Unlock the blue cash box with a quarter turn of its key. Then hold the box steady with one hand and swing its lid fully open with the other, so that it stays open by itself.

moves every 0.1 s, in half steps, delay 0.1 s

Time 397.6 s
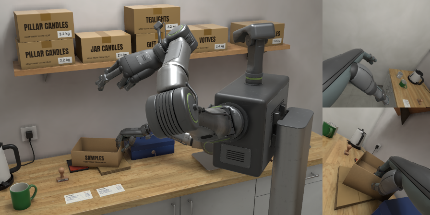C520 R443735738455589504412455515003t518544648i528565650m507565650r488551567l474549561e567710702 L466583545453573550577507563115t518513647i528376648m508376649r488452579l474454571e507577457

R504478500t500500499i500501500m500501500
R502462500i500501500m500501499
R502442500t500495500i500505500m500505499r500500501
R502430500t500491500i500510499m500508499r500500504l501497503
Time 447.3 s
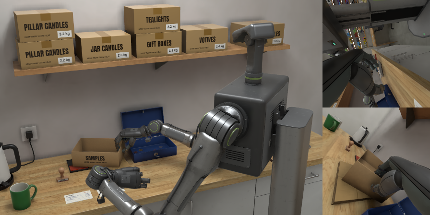C520 R443736739457589514411455509011t518541649i528571649m507570649r488547579l474546570e567711699 L469724628513548587401500515062t518484648i528405649m507404649r489452578l474454571e498719540

Rt500499499i500495500m500495500
Ri500495500m500495500
Ri500494500m500499500
Rt500508498i499497499m500497498r500500499
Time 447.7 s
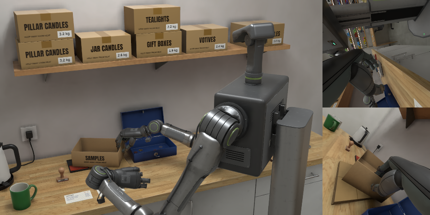C520 R443736739456589514411455508005t518542648i528565650m507565650r488547579l474546570e567711699 L469724628513548587401500515062t518484648i528405649m507404649r489452578l474454571e498719540

Rt501517495i498495497m500494496r500500497l501501497
Rt502523493i498493496m499492496r500500496
Rt503520493m499492496r500500496l501501497
R502492500i499492497m499491495r500500496l501501497
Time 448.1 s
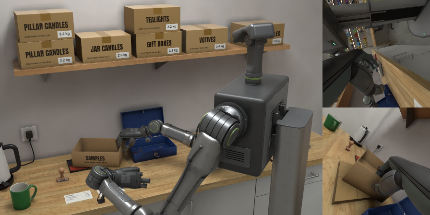C520 R443736739457589514411455509001t518545647i528563649m508564649r488547576l475547568e567711699 L469724628513548587401500515062t518484648i528405649m507404649r489452578l474454571e498719540

R502486500i498492497
R502476500m499490495r500500497l500500497
R502468498r500501497l500500497
R502458498
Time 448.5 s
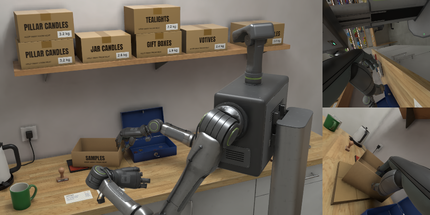C520 R443735739457589514411456509000t518545647i528563649m507564649r489547572l475548565e567711699 L469724628513548587401500515062t518484648i528405649m507404649r489452578l474454571e498719540

R502452498r500501497l500501498
R502460498500500502500
Rt502518493r499501498l500501499
hold
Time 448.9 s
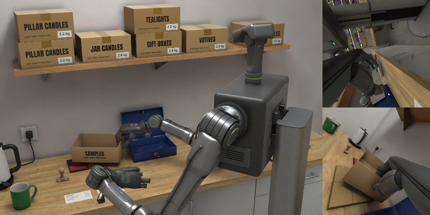C520 R443728739457589514411455509000t518545647i527563649m507564649r489548568l474549562e566710700 L469724628513548587401500515062t518484648i528405649m507404649r489452578l474454571e498719540

hold
Rr500502499l500501499
hold
R506488498
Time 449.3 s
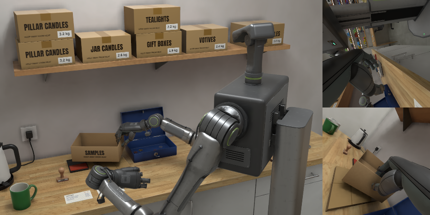C520 R443727739457589514411455509000t517545647i527563649m507564649r488550567l474549561e566710700 L469724628513548587401500515062t518484648i528405649m507404649r489452578l474454571e498719540

R510472492500498502500
R523454481500494502500
R543440468500490502500
R567436460500484502500
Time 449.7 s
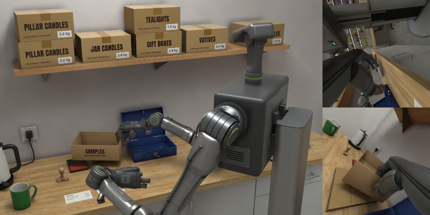C520 R444724737456589514411455508000t517545647i527563649m507564649r488551567l474550560e567710701 L469724628513548587401500515062t518484648i528405649m507404649r489452578l474454571e498719540

R589442459500478502500
R605454462500472502500
R615466468498468500500
R619474472498466500500
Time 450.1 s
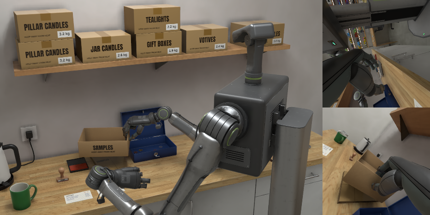C520 R456715731455589510411455498000t517545647i527563649m507564649r488551567l474550560e576714703 L469724628513548587401500515062t518484648i528405649m507404649r489452578l474454571e498719540

R621482472498466500500
R623488468498468500500
R621492462498470500500
R621496456498470500500
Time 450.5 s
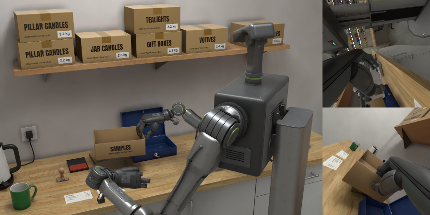C520 R476711726454589501413455482000t517545647i527563649m507564649r488551567l474550560e593716710 L469724628513548587401500515062t518484648i528405649m507404649r489452578l474454571e498719540

R618498452498470500500
R616506454498470500500
R617514458498470500500
R611528472498468500500i499493498
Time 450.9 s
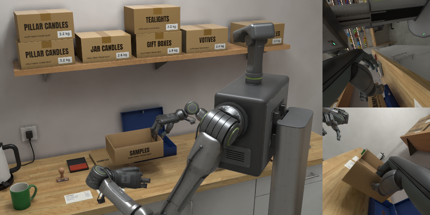C520 R495711718454589494417455467000t517545647i527563649m507564649r488551567l474550560e611716715 L469724628513548587401500515062t518484648i528405649m507404649r489452578l474454571e498719540

R602544492498464500500
R585562515498464500500
R565578538498468500500
R546586548498474500500
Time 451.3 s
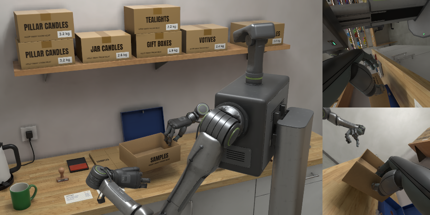C520 R513718716457589485425455452000t517545647i528563649m507564649r488551567l474550560e628713718 L469724628513548587401500515062t518484648i528405649m507404649r489452578l474454571e498719541

R528584549498480500500
R515574539498486500500
R509562528500490500500
R505548516
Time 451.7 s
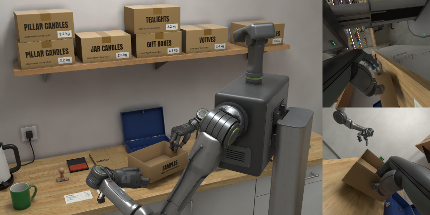C520 R518732724459589478432455443000t517545647i528563649m507564649r488551567l474550560e631711720 L469724628513548587401500515062t518484648i528405649m507404649r489452578l474454571e498719541

R502536508
R502524502
R502512500
hold
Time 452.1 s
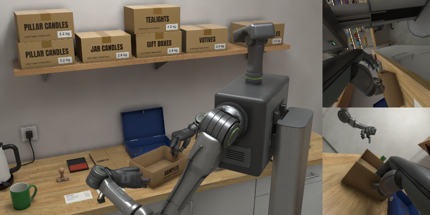C520 R519740726460589478433455441000t517545647i528563649m507564649r488551567l474550560e629713719 L469724628513548587401500515062t518484648i528405649m507404649r489452578l474454571e498719541

hold
hold
hold
hold
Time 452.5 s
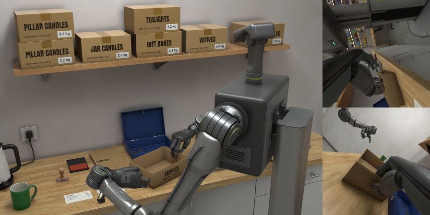C520 R519740726460589478433455441000t517545647i528563649m507564649r488551567l474550560e629713718 L469724628513548587401500515062t518484648i528405649m507404649r489452578l474454571e498719541

hold
R500496496
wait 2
Rt501510497i499497498m500495497
R502494498t501500500i500499500m500499500
R502492498t500499500i500501500m500501500
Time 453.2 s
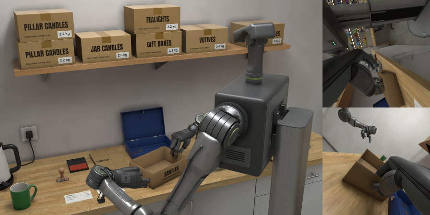C520 R519740726460589478433455441001t517545647i528563649m507564649r488551567l474550560e629713718 L469724628513548587401500515062t518484648i528405649m507404649r489452578l474454571e498719541

R502488498
R502472498t500500499i500501500m500501500
R500456498500498500500i500501500m500501500
R500438498t500496500i500505500m500505500r500500501l500500501
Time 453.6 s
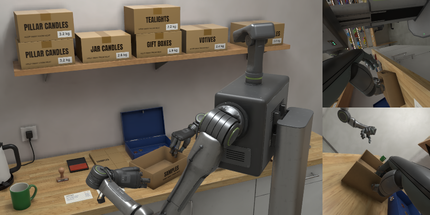C520 R519739726460589478433455441005t517543648i528565649m507566649r488551567l474550560e629712719 L469724628513548587401500515062t518484648i528405649m507404649r489452578l474454571e498719541

R500428498t500491500i501514500m500509499r500498505l500499502
R502426498t501487501i500515500m500512500r500499504l501497506
R502430496t501487500i500512500m501512500r500496505l501498504
R502442496t501489500i500509500m501511500r500499506l501498506
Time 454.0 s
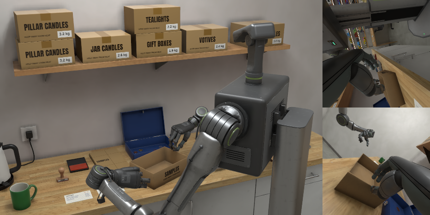C520 R519728726460589478433455441024t517534648i529577649m507575649r488549571l474548563e630708724 L469724628513548587401500515062t518484648i528405649m507404649r489452578l474454571e498719541

R502452498t500494500i500506500m500508500l501499505
R500470498t500499500m500504500r500501504
Rl500500502
Rr500500502
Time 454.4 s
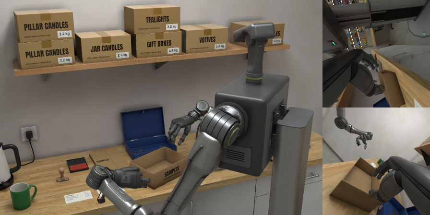C520 R519720726460589478433455441045t518524648i528586649m507586649r488548577l475546570e631705728 L469724628513548587401500515062t518484648i528405649m507404649r489452578l474454571e498719541

R502496496
hold
hold
R502498498
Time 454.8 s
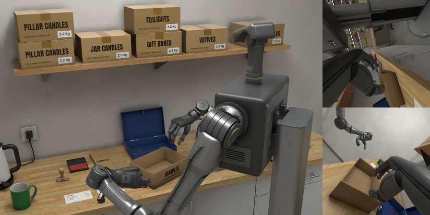C520 R519719726460589477433455441044t518525648i528587649m507586649r488548579l474546571e631705728 L469724628513548587401500515062t518484648i528405649m507404649r489452578l474454571e498719541

hold
hold
hold
hold
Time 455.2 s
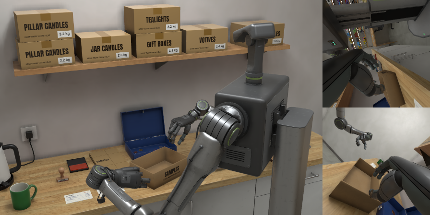C520 R519719726460589477433455441044t518525648i528587649m507586649r488548579l474546571e631705728 L469724628513548587401500515062t518484648i528405649m507404649r489452578l474454571e498719541

done
